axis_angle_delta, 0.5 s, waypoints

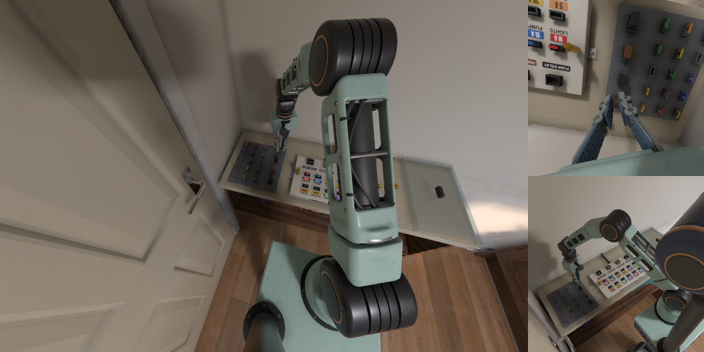R 541 240 85, -1 0 -100, -45 89 0, 14. Base. Camera -14 155 702, 52 15 -84, 28 -96 0

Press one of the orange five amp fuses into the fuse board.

position: 2.9 7.5 -1.3; rotation: 0.01 -0.01 -1.00 25.0
base: 0.0 0.0 0.0
